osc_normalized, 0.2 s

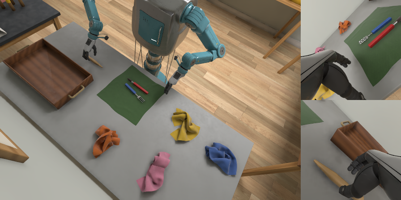R 466 -254 855, -1 0 -100, 100 1 -1, 45, tips 15 17 125, 21 77 125, 4 77 125. L 307 336 882, -4 0 -100, -100 0 4, 96, tips 15 12 123, 21 -106 124, 4 -106 125. Base. Camera 941 511 1792, -44 -21 -87, -60 79 12

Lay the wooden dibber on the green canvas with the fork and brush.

[0.001, -0.003, -0.003, 0.000, 0.000, 0.000, 0.06, 0.000, 0.000, 0.000, 0.000, 0.000, 0.000, 0.000, 0.000, 0.000, 0.000, 0.000, 0.000, 0.000, 0.000, 0.000, -1.00, 0.000, 0.000, 0.000, 0.000, 0.000, 0.000, 0.000, 0.000, 0.000, 0.000, 0.000, 0.000]
